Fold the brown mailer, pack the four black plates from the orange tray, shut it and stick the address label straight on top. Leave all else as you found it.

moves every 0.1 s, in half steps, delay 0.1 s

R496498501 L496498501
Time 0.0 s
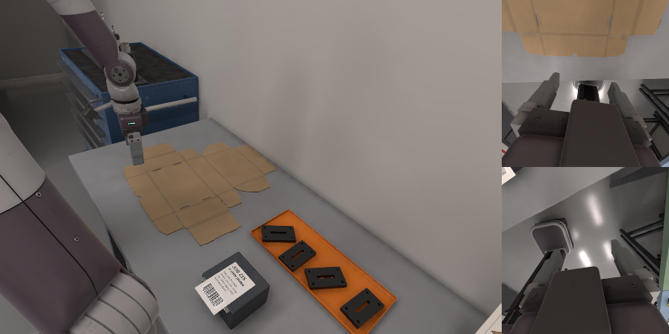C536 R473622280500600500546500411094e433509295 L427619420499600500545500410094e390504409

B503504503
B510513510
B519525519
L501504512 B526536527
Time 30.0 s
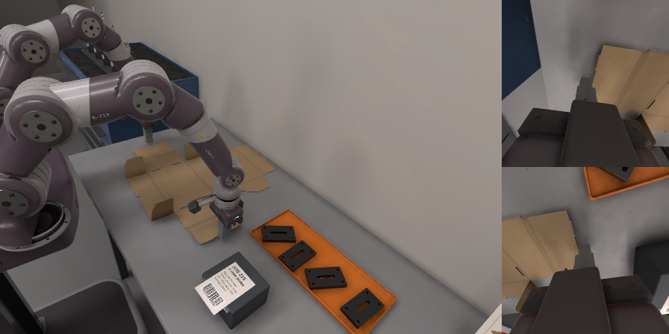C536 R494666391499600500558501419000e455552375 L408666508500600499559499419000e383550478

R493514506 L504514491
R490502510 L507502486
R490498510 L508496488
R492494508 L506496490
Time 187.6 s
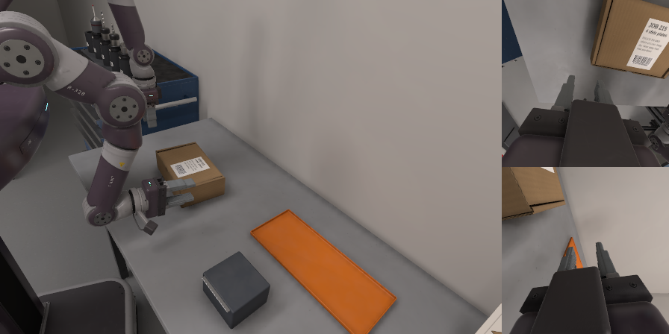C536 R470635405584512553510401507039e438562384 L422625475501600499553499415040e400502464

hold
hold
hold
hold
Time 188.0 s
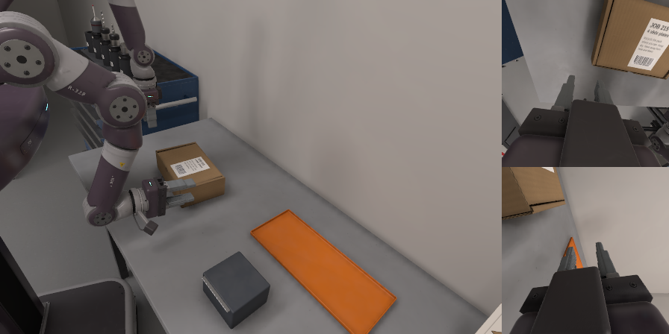C536 R470635405584512553510401507039e438562384 L422625475500600500552500415040e400503464

hold
hold
hold
hold
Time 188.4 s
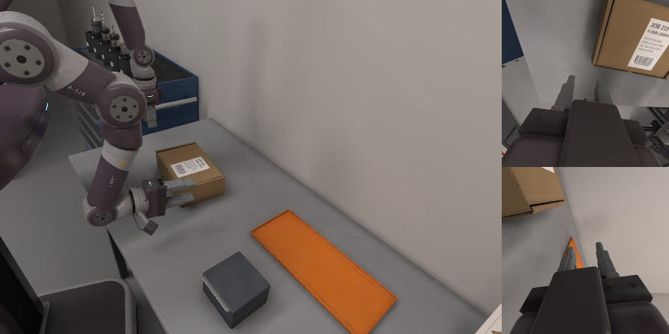C536 R470635405584512553510401507039e438562384 L422625475500600500552500415040e400503464

hold
hold
hold
hold
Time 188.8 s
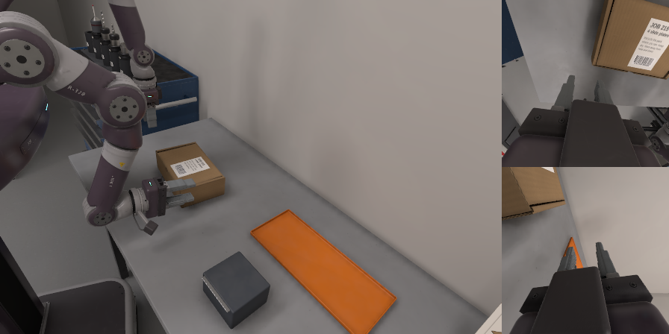C536 R470635405584512553510401507039e438562384 L422625475500600500552500415040e400503464

done
